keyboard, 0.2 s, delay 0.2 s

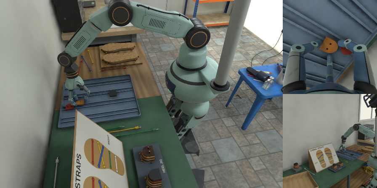R -346 771 758, 6 97 -22, -98 2 -21, 50, tips 0 -33 146, 29 17 147, -29 16 146. Base. Camera 797, 0 69 73, 100 0 0

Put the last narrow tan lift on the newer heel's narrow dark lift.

> x9 thumb 0 3 0 index -2 -2 0 middle 2 -1 0
